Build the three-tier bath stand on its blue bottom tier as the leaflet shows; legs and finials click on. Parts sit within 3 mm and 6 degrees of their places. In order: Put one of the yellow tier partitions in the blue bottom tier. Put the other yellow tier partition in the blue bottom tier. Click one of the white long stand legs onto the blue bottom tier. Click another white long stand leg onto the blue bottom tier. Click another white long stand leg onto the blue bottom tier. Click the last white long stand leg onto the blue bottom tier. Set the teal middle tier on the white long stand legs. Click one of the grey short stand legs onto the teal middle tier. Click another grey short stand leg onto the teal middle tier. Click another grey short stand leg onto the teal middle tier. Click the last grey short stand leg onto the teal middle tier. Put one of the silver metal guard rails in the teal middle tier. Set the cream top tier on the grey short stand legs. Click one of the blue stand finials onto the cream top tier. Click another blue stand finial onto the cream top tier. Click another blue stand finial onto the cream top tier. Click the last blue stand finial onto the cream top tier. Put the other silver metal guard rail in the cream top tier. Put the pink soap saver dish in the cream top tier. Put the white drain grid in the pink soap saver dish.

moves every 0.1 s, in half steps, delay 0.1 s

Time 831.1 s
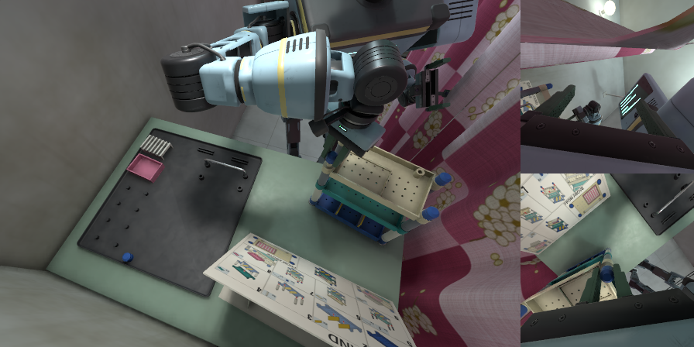C563 R535619320489599490433500574022e465579339 L625626384488419443492443582110e616670492

R500524500
R500526500
R500526500
R501526502
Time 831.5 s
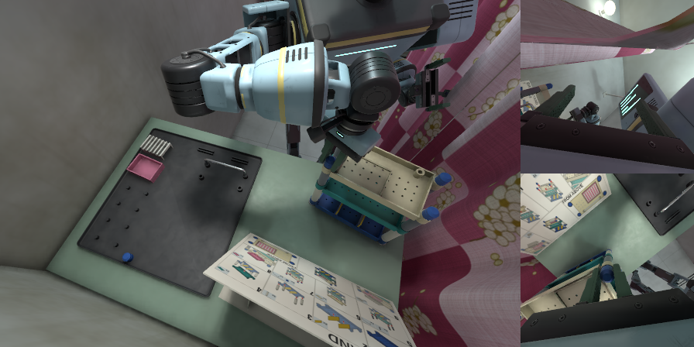C563 R535623319490599489433501574022e465581338 L625626384488419443492443582110e616670492

R501528502
R500526500
R500514500
R500504500
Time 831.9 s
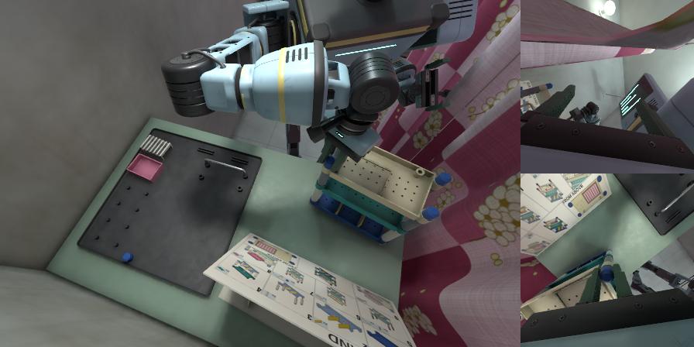C563 R535623319489599489433501575022e465581338 L625626384488419443492443582110e616670492

R500502500
hold
hold
R501500502503498501519
hold
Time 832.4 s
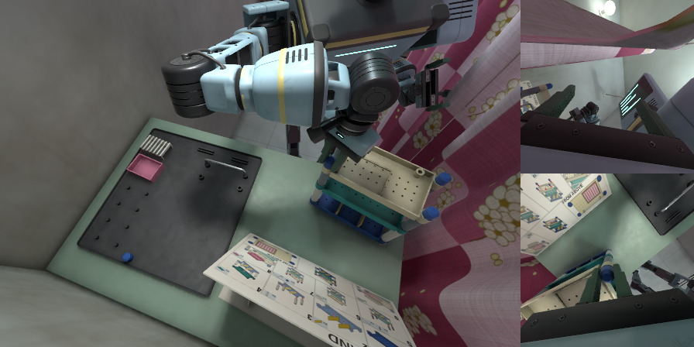C563 R535623319489599489433501575025e465581338 L625626384488419443492443582110e616670492

R500500500500500500500
hold
hold
R500490500e499490504
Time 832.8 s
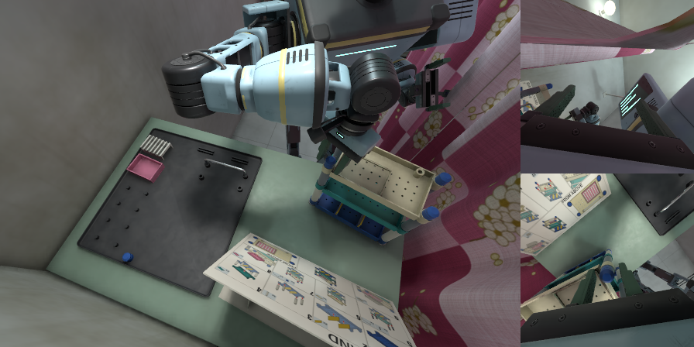C563 R535623320489599490433500574041e465581338 L625626384488419443492443582110e616670492

R497478499e500484506
R495462497e499480509
R484454495e493470517
R449474486499498503500e463480529
